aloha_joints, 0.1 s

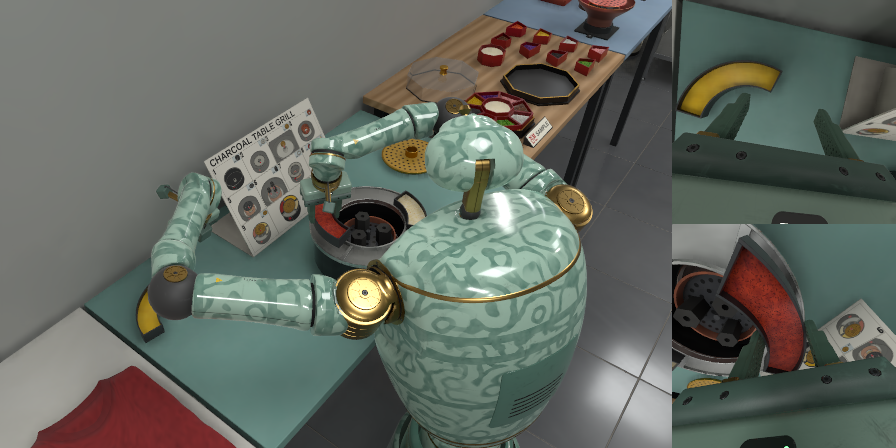R joints 121 -7 -101 80 -110 99 -113, 487 98 165, 19 -5 -98, 21 98 -1, 50. L joints 124 66 -113 102 -127 85 32, 576 412 147, 38 13 -92, 33 -94 0, 81. Torso joints 235. Base. Camera -487 624 1130, 64 -37 -67, -50 -87 0
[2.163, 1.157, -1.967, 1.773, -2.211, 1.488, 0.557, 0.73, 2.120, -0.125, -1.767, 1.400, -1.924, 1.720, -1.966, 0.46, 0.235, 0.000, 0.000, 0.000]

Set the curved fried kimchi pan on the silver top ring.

[2.163, 1.158, -1.967, 1.774, -2.211, 1.487, 0.557, 0.73, 2.118, -0.139, -1.769, 1.381, -1.921, 1.720, -1.976, 0.37, 0.236, 0.000, 0.000, 0.000]
